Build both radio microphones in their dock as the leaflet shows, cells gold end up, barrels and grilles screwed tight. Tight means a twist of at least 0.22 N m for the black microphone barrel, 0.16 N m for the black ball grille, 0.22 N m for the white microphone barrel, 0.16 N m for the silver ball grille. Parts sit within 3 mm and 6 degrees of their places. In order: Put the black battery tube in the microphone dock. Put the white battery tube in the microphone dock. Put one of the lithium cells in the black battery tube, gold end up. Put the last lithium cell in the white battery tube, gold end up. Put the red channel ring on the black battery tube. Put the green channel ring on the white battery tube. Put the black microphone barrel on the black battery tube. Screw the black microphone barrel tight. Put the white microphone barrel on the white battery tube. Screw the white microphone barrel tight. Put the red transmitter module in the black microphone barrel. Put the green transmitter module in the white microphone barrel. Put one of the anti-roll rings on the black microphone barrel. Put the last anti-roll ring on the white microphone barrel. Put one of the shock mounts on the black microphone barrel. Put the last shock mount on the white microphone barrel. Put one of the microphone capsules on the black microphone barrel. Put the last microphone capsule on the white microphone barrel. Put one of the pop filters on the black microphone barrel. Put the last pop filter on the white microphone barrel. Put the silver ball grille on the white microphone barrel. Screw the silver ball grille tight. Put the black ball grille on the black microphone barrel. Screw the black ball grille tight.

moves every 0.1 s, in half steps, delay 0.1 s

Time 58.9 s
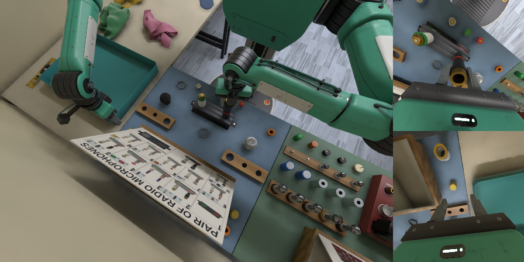C571 R415657313500600500416500554058e421587406 L525656326500600499594499466038e605596279

L503502503500610500500e503506499
L503502503500610500500
L502502501501610498500
L502502501501610498500
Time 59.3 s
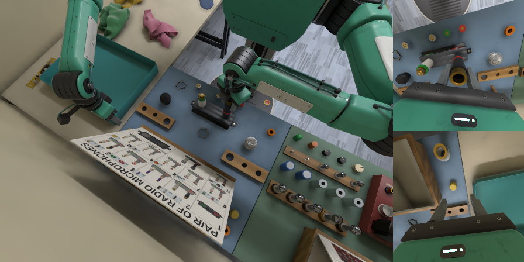C571 R415657313500600500416500554058e421587406 L525656326500600499540499408038e605598279

L504502502501606498500e500504500
L504502502500586500500
L504502502500562500515
L502502501501534498500
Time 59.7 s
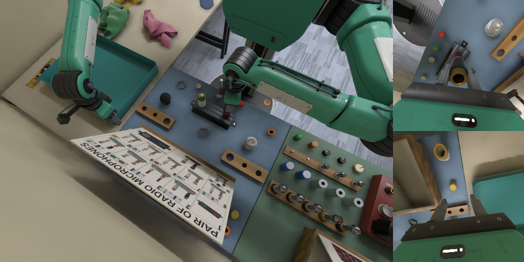C571 R415657313500600500416500554058e421588406 L525657326500600499473499404038e605598279

L502500501501514498500
hold
hold
hold
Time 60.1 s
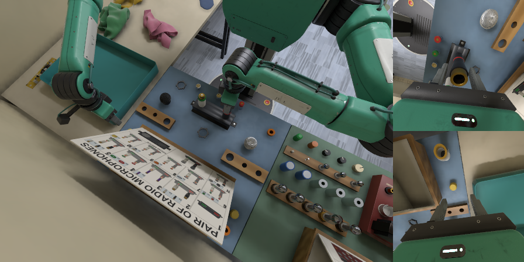C571 R415657313500600500416500554058e421588406 L525657326501600500463500407053e605599279

L502498501499492502500
L502500501499452502500
L502500501500412500500e500494500
L502498501500392500500
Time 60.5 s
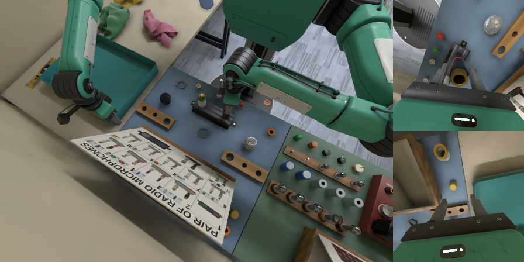C571 R415657313500600500416500554058e421588406 L525657326501600500496500400053e605598279

L501498503499388502500
L501498503499388502500
L502498501499388502500e500494500
L502498501499388502500
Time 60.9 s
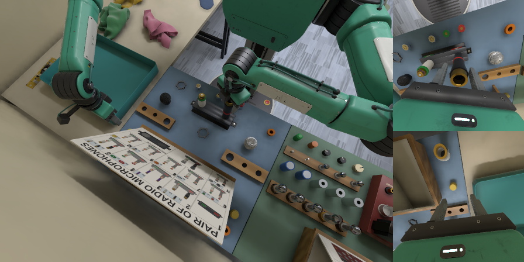C571 R415657313500600500416500554058e421587406 L525657326500600500571500430053e605597279

L504500502500388500500
L504500502500388500500e500496500
L502498501499388502500
L501498503499388502500
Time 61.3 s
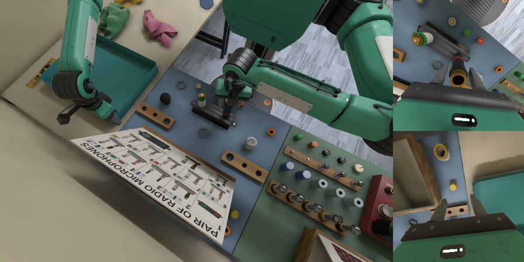C571 R415657313500600500416500554058e421587406 L525657326500600499600500506053e605596280

L502498501500388500500e500492500
L502498501500388500500
L502498501499388502500
L502500501499390502500e499492502
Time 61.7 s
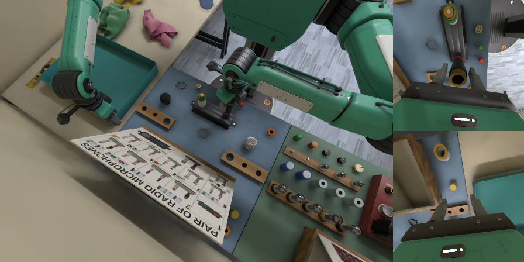C571 R415657313500600500416500554058e421587406 L525657326500600499554500584053e605594280

L502498501499390502500
L502498501500388500500
L502498501502388501500
L502498501499388502500e500494500
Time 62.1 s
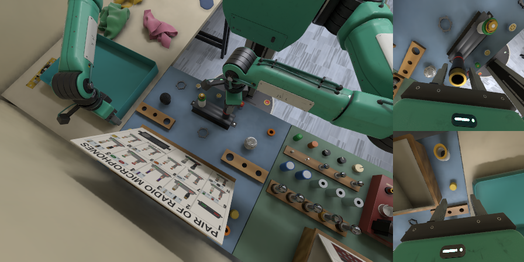C571 R415657313500600500416500554058e421587406 L525657326501600500484500599053e605593280

L502498501499388502500
L501498503499388502500e499486502
L504500502500388500500
L504498502500388500500
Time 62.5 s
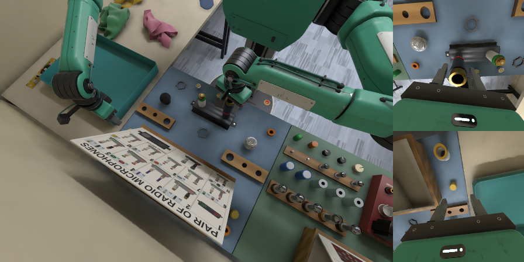C571 R415657313500600500416500554058e421587406 L525657326501600499416501555053e605590280

L502498501501388503500e502494501
L502498501499388502500
L502498501499390502500
L501500503499398502500e499490502
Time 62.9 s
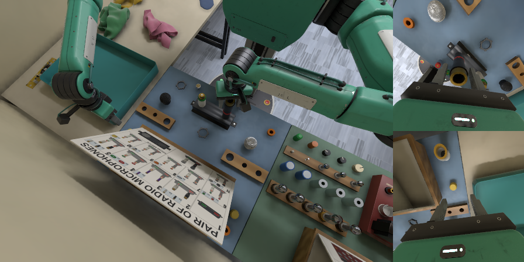C571 R415657313500600500416500554058e421587406 L525657326500600500403500475053e605588281

L502500501499414502500
L502498501500448500500
hold
hold
